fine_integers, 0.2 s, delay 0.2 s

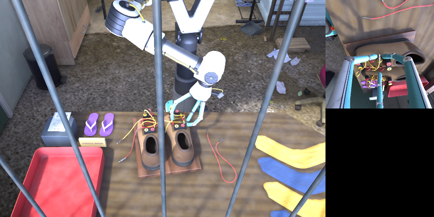R 515 -111 921, 5 -31 -95, 76 -60 24, 48, tips 0 -16 199, 13 8 199, -52 30 200. Base. Camera 1298 -304 1835, -69 8 -72, 14 99 -2
51545,-11055,92108,25604,12036,-1260,4807,0,-1578,19946,1320,773,19950,-5218,3009,19964,0,0,0

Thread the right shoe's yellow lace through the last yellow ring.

51475,-11729,91609,24828,11057,-2433,4779,0,-1630,19983,1370,821,19913,-5208,3065,19943,-14,0,-1
